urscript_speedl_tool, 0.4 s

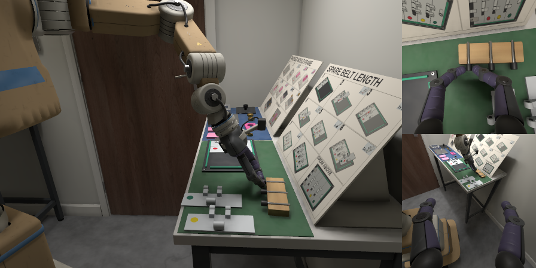R -253 105 191, 60 46 66, 75 -4 -66, 126, tips 0 -74 146, 0 74 147. L 128 326 543, 51 86 -10, -19 0 -98, 12, tips 0 15 145, 0 -14 146. Camera 347, -2 34 94, 100 6 0

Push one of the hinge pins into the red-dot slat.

speedl(in_tool([0.000, 0.000, 0.000, 0.00, 0.00, 0.00]), a=5) # right
rq_move(0) # right
set_thumb([0.000, 0.000, 0.000]) # right
set_index([0.000, 0.000, 0.000]) # right
speedl(in_tool([0.000, 0.000, 0.000, 0.00, 0.00, 0.00]), a=5) # left
rq_move(255) # left
set_thumb([0.000, -0.006, 0.000]) # left
set_index([0.000, 0.014, -0.005]) # left
